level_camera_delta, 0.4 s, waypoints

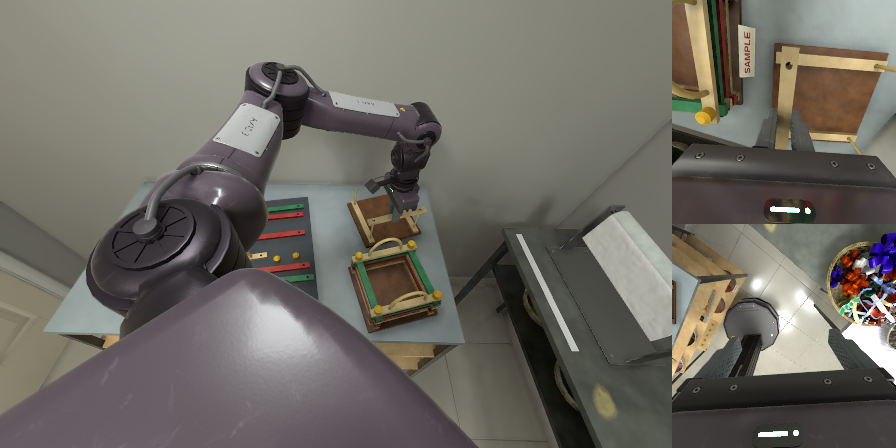R 469 280 -130, 0 100 0, 64 0 -77, 110. L 164 585 489, 0 100 0, -28 0 96, 16. Base. Head 50 52. Camera 694, 0 79 61, 100 0 0

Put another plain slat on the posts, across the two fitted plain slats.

R499500501500500500500 L500545500499499499484 B500500500 E495500
